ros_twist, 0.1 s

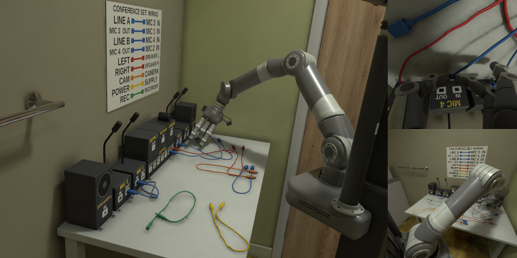R 765 55 39, 25 36 -90, -64 76 13, 8, tips 0 -17 158, 30 94 177, 0 14 160, -30 94 177. Camera -430 1059 574, 74 -60 -30, -61 -79 7

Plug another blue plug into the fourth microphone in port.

twist: {linear: {x: -0.025, y: -0.048, z: -0.029}, angular: {x: -0.05, y: 0.18, z: -0.01}}
gripper: {position: 0.000}
thumb: {thumb_x: 0.000, thumb_y: 0.000, thumb_z: 0.000}
index: {index_x: 0.000, index_y: 0.000, index_z: 0.000}
middle: {middle_x: 0.000, middle_y: 0.000, middle_z: 0.000}
ring: {ring_x: 0.000, ring_y: 0.000, ring_z: 0.000}
